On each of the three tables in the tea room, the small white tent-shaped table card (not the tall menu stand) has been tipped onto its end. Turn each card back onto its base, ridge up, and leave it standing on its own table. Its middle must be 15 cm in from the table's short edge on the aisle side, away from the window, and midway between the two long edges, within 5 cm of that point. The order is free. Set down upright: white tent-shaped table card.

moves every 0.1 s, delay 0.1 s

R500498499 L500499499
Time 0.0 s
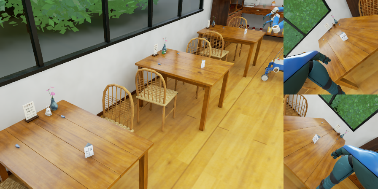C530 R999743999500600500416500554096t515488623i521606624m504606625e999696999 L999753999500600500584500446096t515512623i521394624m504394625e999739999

B503504499
B509513497
R499499498 L499499498 B518526494
B525537491
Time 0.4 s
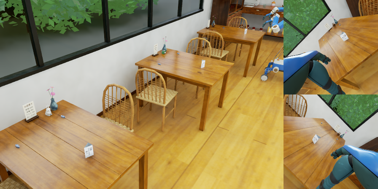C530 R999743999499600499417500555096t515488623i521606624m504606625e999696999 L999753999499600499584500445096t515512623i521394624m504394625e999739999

B530544489
B531546489
B530544490
B526537491
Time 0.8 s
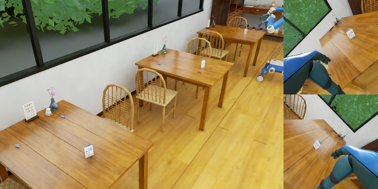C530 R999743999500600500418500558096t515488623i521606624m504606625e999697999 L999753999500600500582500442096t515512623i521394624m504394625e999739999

B519526493
B510514497
hold
hold
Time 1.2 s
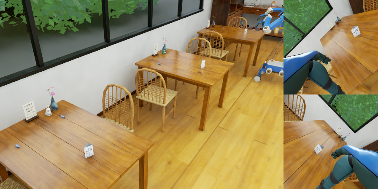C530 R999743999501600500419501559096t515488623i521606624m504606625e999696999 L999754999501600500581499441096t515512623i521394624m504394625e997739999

hold
hold
hold
hold
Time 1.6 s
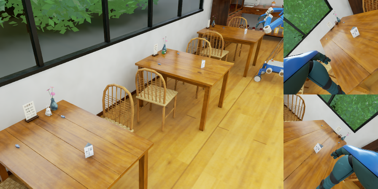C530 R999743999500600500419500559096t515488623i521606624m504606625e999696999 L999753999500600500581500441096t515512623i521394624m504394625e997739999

hold
hold
hold
hold
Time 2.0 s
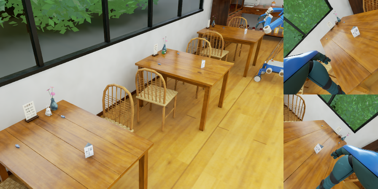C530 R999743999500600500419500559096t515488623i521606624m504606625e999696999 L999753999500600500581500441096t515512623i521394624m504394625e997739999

hold
R486503501502500499500t500511501i500489501m500488500
R470509503504500497500
R456515505506499495500t500513501i500487501m500488500
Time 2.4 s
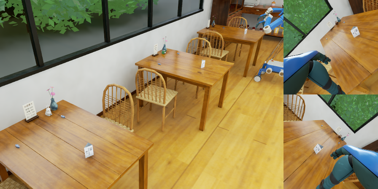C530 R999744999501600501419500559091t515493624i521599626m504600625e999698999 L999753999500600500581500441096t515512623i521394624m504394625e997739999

R450517506508499495500t500512500i500489500m500488500
R449518506508499495500t500512500i500489500m500488500
R450518505508499495500t500511500i500490500m500489500
R451520505508499495500t500505500i500499500m500499500
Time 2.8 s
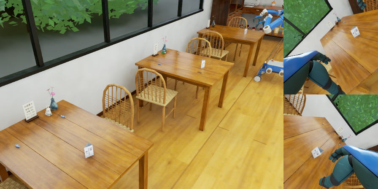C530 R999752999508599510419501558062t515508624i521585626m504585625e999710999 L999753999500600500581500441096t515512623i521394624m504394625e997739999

R451521506509499496500t501516498i500491499m500495499
R451523507509500496500t500503500i500497500m500498500e446514485
R452525507508500496500t501516498i500487499m500492499e448514481
R455527506508499496500t499494500i500502500m500499500e450508480
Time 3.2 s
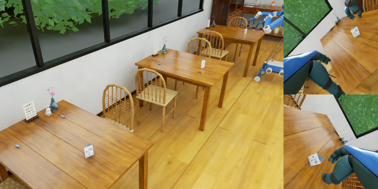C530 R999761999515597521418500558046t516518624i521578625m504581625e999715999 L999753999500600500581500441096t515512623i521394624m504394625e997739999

R458528505508499496500t500494500e452497481
R465525504507499496500e457489483
R473521504505500497500e465490484
R485512503503500499500
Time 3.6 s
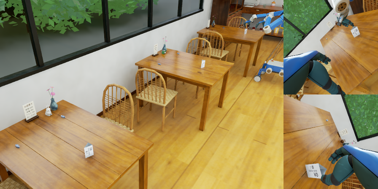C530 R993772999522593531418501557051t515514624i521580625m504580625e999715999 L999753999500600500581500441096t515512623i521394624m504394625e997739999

hold
R501499501
hold
hold
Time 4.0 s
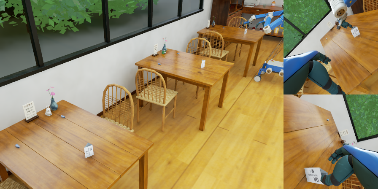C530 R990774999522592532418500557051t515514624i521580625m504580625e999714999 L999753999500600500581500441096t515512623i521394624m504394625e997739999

hold
hold
R501497499
hold
hold
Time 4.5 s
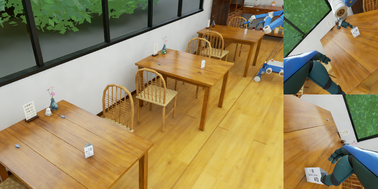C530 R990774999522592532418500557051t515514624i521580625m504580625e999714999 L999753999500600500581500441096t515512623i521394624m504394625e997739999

hold
R504513504504501498500e493500496
R506529509508501495500t500506500i500495500m500496500e486497492
R508540511510502492500e480496486
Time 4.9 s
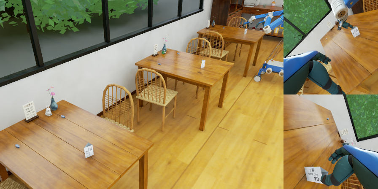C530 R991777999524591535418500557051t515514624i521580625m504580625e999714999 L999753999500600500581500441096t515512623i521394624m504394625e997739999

R509541512511502492500i500495500m500496500e476499482
R508534511509502494500t500504500i500496500m500496500e480503482
R506523508505501497500t500501500i500499500m500500501e487504486
R504511504t500505500i500496500m500499500e494502493
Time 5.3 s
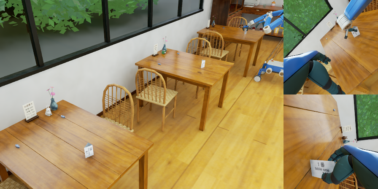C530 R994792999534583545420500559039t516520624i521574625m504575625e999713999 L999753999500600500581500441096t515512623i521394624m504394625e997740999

R503504501t499503500i500495500m500495500
Rt499503500
Rt500503500i500495500
Rt500503500i500495500m500495500
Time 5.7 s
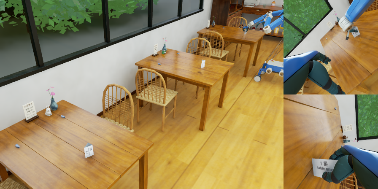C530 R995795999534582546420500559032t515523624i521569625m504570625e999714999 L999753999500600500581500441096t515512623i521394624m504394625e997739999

R501499499t500503500m500495500
Rt500499500i500495500m499500500
Ri500495500m500501500
Ri500495500
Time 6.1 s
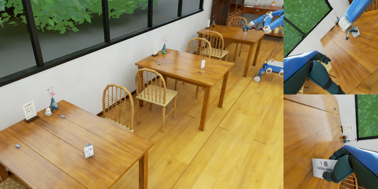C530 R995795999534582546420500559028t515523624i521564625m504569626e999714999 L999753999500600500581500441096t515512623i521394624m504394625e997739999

Rt500503500i500499500m500498500
Rt501508499i500499499m500497499
Rt501507499i500500499
Rt501506499i500498499m500497499
R502494499498500502500t501507499i500496499
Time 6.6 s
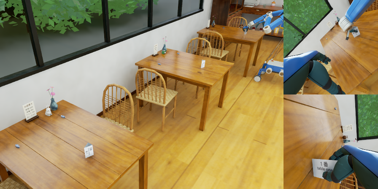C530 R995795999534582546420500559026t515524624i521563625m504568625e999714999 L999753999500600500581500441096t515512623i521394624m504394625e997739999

R506486498494500504500i500495499
R510480497490500508500t500508499
R514482494487500510500m500496499
R516486493484500511500t500509498i499494498
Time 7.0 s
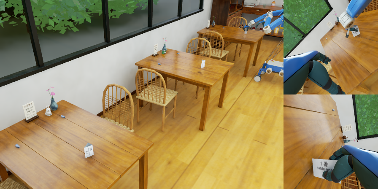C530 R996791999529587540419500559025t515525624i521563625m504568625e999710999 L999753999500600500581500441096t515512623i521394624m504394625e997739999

R516490492484500511500t500510498
R516492492483500512500t500511497i499493498
R517494491483500512500
R518495492484500512500m501496499
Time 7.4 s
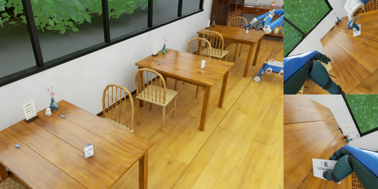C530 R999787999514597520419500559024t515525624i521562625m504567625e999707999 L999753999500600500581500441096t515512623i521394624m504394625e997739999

R518497491484501511500
R518498491484500511500
R517499491483500512500
R518501491483500512500
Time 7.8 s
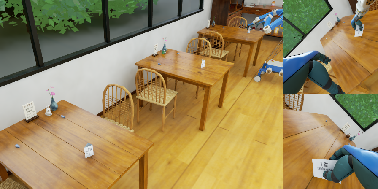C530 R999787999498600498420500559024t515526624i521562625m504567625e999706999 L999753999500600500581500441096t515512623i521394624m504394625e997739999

R518501491484500512500
R517502491484500511500
R517503491484500511500
R517505491483500512500
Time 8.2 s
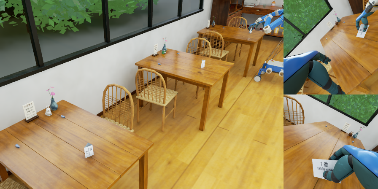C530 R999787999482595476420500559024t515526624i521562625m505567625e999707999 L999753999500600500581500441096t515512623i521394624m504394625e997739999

R517506490483500512500
R514507489484499511500e501487503
R511506491487500509500e484473504
R509505495490501508500e472467504
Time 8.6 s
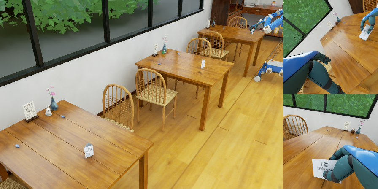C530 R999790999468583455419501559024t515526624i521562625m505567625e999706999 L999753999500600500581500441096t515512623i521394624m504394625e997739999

R510506497489501508500e471476502
R512509494487500510500e478494499
R513514494486500510500
R510516494487500509500
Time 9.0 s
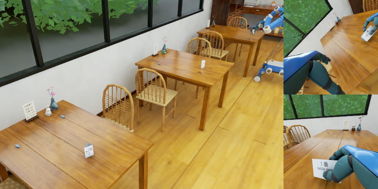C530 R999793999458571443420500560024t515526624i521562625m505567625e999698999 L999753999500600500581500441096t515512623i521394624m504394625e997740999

R507515496490500507500
R503508497
hold
R500498498500500500500
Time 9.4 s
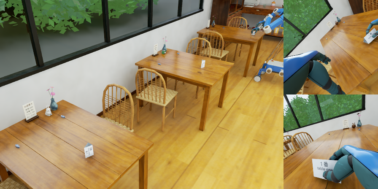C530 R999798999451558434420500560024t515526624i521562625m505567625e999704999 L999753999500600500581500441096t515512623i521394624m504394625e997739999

hold
hold
R500503500501500501500
R501508499502500502500
